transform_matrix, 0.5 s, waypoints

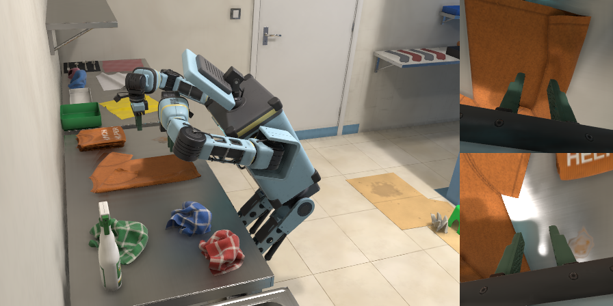R 500 -234 1033, -1 -1 -100, 1 -100 1, 38. L 397 -18 1021, 1 0 -100, 0 100 0, 34. Base. Camera 715 1669 1887, -29 -84 -46, -95 31 3
right matrix: 1.000 0.011 -0.008 0.500 0.011 -1.000 -0.008 -0.234 -0.008 0.008 -1.000 1.033; gripper: 0.038
left matrix: -1.000 0.003 0.014 0.397 0.003 1.000 0.003 -0.018 -0.014 0.003 -1.000 1.021; gripper: 0.034
base: 0.000 0.000 0.000

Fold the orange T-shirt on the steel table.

right matrix: 1.000 0.015 0.004 0.585 0.015 -0.999 -0.029 -0.224 0.003 0.029 -1.000 0.999
left matrix: -1.000 -0.002 0.012 0.329 -0.002 1.000 -0.018 -0.075 -0.012 -0.018 -1.000 0.993
